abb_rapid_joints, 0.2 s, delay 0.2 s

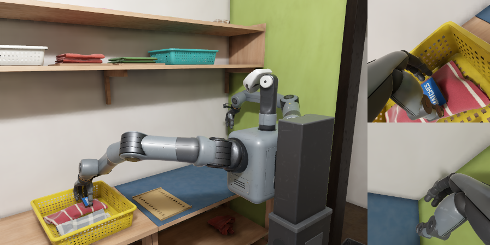R joints 99 77 -97 62 -88 60 -148, 701 -419 275, 0 0 -100, 91 -42 0, 45, tips 17 16 124, 26 78 124, 6 78 125, -15 78 121. L joints 76 86 -106 78 100 -24 15, 625 566 58, -1 0 -100, -99 -13 1, 64, tips 17 -6 124, 27 -87 125, 6 -87 124, -16 -87 121. Torso joints 608. Base. Camera -601 804 663, 82 -53 -20, -55 -84 -2
T_ROB_R: MoveAbsJ [99.0,77.0,-97.1,61.6,-88.1,59.8,-147.9], vmax, fine, tool0;
T_ROB_R: g_MoveTo 45.3;
T_ROB_R: Set_thumb [16.8,15.9,123.9];
T_ROB_R: Set_index [26.3,77.6,124.4];
T_ROB_R: Set_middle [5.6,77.8,124.6];
T_ROB_R: Set_ring [-15.3,77.7,121.0];
T_ROB_L: MoveAbsJ [76.4,86.0,-105.7,77.7,100.3,-23.9,15.0], vmax, fine, tool0;
T_ROB_L: g_MoveTo 64.1;
T_ROB_L: Set_thumb [17.1,-6.1,123.7];
T_ROB_L: Set_index [27.2,-86.7,125.0];
T_ROB_L: Set_middle [5.6,-86.7,124.5];
T_ROB_L: Set_ring [-16.2,-86.7,120.9];
Set_torso [607.8];
Set_base [0.0,0.0,0.0];

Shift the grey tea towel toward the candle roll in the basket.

T_ROB_R: MoveAbsJ [99.1,77.0,-97.1,61.7,-88.1,59.8,-147.9], vmax, fine, tool0;
T_ROB_R: Set_thumb [16.9,16.0,123.9];
T_ROB_R: Set_index [26.9,78.5,124.6];
T_ROB_R: Set_middle [5.6,78.0,124.6];
T_ROB_R: Set_ring [-15.0,77.9,120.5];
T_ROB_L: MoveAbsJ [76.9,86.7,-105.6,78.3,100.1,-24.5,15.1], vmax, fine, tool0;
T_ROB_L: g_MoveTo 64.3;
T_ROB_L: Set_thumb [17.2,-6.2,123.8];
T_ROB_L: Set_index [27.5,-86.4,125.0];
T_ROB_L: Set_middle [5.6,-86.5,124.5];
T_ROB_L: Set_ring [-16.0,-86.5,120.8];
